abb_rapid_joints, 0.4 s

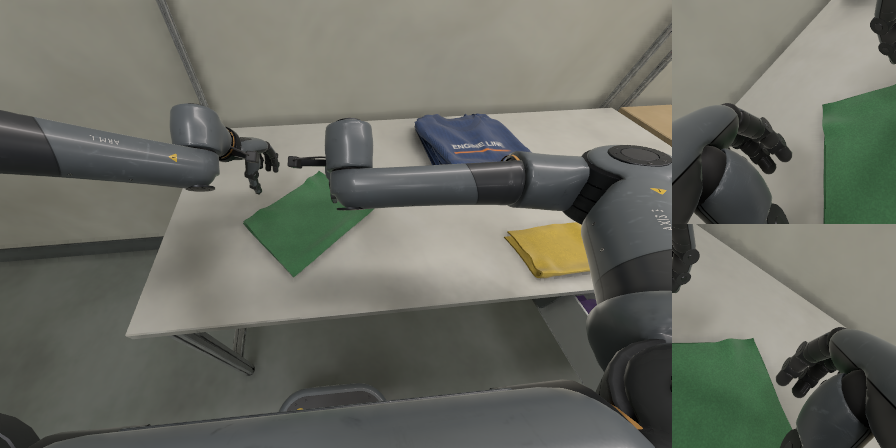R joints 70 53 -75 120 39 -82 95, 571 -44 944, 5 4 -100, 99 -12 5, 63, tips 17 7 123, 27 86 124, 6 87 124, -16 86 121. L joints 110 67 -125 115 56 -26 74, 615 129 941, 2 -5 -100, -93 35 -3, 63, tips 17 -7 124, 27 -86 124, 6 -87 125, -16 -86 121. Torso joints 617. Base. Head -5 52. Camera 125 -7 1364, 61 -5 -79, -9 -100 0
T_ROB_R: MoveAbsJ [69.7,53.0,-75.5,120.3,39.3,-81.7,94.7], vmax, fine, tool0;
T_ROB_R: g_MoveTo 62.8;
T_ROB_R: Set_thumb [16.9,7.1,123.2];
T_ROB_R: Set_index [27.2,86.3,124.5];
T_ROB_R: Set_middle [5.6,86.6,124.4];
T_ROB_R: Set_ring [-16.1,86.5,120.8];
T_ROB_L: MoveAbsJ [109.7,67.3,-125.3,114.6,56.0,-25.6,73.8], vmax, fine, tool0;
T_ROB_L: g_MoveTo 62.8;
T_ROB_L: Set_thumb [17.2,-7.0,123.6];
T_ROB_L: Set_index [27.1,-86.1,124.4];
T_ROB_L: Set_middle [5.6,-86.6,124.8];
T_ROB_L: Set_ring [-16.1,-86.3,121.2];
Set_torso [616.6];
Set_base [0.0,0.0,0.0];
Set_head [-4.9,52.1];

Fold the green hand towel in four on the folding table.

T_ROB_R: MoveAbsJ [68.7,48.8,-76.5,122.5,38.2,-93.4,107.9], vmax, fine, tool0;
T_ROB_R: g_MoveTo 62.3;
T_ROB_R: Set_thumb [16.8,7.4,123.2];
T_ROB_R: Set_index [27.2,86.1,124.5];
T_ROB_R: Set_middle [5.6,86.4,124.4];
T_ROB_R: Set_ring [-16.2,87.0,120.6];
T_ROB_L: MoveAbsJ [108.9,64.6,-125.0,110.6,71.4,-17.0,50.1], vmax, fine, tool0;
T_ROB_L: g_MoveTo 62.5;
T_ROB_L: Set_thumb [17.1,-6.5,123.6];
T_ROB_L: Set_index [27.2,-85.9,124.4];
T_ROB_L: Set_middle [5.6,-87.2,124.2];
T_ROB_L: Set_ring [-16.3,-86.9,121.1];
